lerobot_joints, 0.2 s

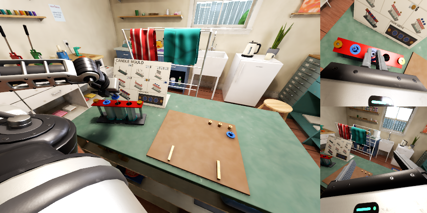R joints 52 57 -2 138 -102 63 2, 394 -161 457, 74 66 -7, 63 -66 40, 110. L joints 70 121 -74 131 -118 61 64, 307 537 185, 48 42 -77, 65 -76 0, 14. Torso joints 438. Base. Head 41 38. Camera 106 57 464, 60 52 -61, 66 -75 0
{"right_j1.pos": 51.6, "right_j2.pos": 56.8, "right_j3.pos": -2.1, "right_j4.pos": 137.8, "right_j5.pos": -101.7, "right_j6.pos": 63.0, "right_j7.pos": 2.4, "right_grip.pos": 100, "left_j1.pos": 69.8, "left_j2.pos": 121.0, "left_j3.pos": -73.8, "left_j4.pos": 131.5, "left_j5.pos": -118.4, "left_j6.pos": 60.9, "left_j7.pos": 63.9, "left_grip.pos": 13, "t1.pos": 437.6, "forward.pos": 0.0, "left.pos": 0.0, "turn_left.pos": 0.0, "pan.pos": 41.2, "tilt.pos": 37.6}

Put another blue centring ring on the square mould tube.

{"right_j1.pos": 51.6, "right_j2.pos": 56.8, "right_j3.pos": -2.1, "right_j4.pos": 137.8, "right_j5.pos": -101.7, "right_j6.pos": 63.0, "right_j7.pos": 2.5, "right_grip.pos": 100, "left_j1.pos": 69.4, "left_j2.pos": 119.6, "left_j3.pos": -74.1, "left_j4.pos": 129.6, "left_j5.pos": -118.9, "left_j6.pos": 60.4, "left_j7.pos": 63.7, "left_grip.pos": 1, "t1.pos": 437.6, "forward.pos": 0.0, "left.pos": 0.0, "turn_left.pos": 0.0, "pan.pos": 41.1, "tilt.pos": 37.6}
